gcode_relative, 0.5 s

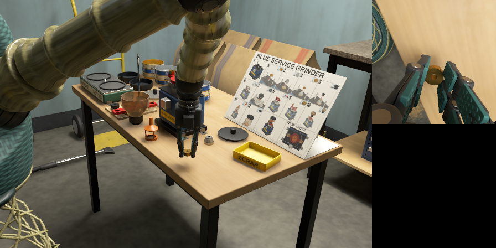R 559 -326 60, 0 0 -100, 72 -69 0, 23. Base. Camera -153 -1059 611, 63 66 -41, 73 -68 2

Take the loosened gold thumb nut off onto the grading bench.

G91 G1 X-1.8 Y-1.7 Z-33.5 A0.1 B-0.1 C-7.7 S20.3
